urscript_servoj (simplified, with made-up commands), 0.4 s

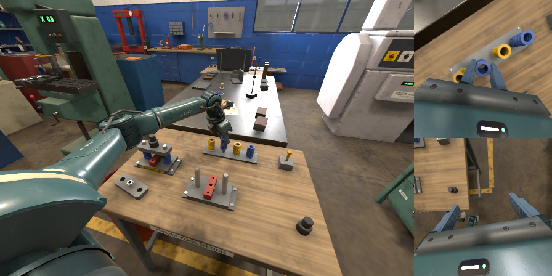R joints 73 72 -47 125 -91 93 28, 418 -280 243, 40 16 -90, 38 -92 0, 110. L joints 75 41 -71 70 -103 73 -3, 634 262 86, 32 -18 -93, -49 -87 0, 31. Torso joints 404. Base. Camera 106 44 489, 71 41 -57, 50 -86 0
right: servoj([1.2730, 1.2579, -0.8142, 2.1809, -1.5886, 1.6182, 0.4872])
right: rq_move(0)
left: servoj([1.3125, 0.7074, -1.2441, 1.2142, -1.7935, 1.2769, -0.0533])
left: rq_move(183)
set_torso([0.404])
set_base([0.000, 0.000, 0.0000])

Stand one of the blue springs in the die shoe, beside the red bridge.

right: servoj([1.2719, 1.2591, -0.8143, 2.1815, -1.5888, 1.6168, 0.4867])
left: servoj([1.3567, 0.8995, -1.2334, 1.6079, -1.7935, 1.3836, 0.2398])
left: rq_move(203)
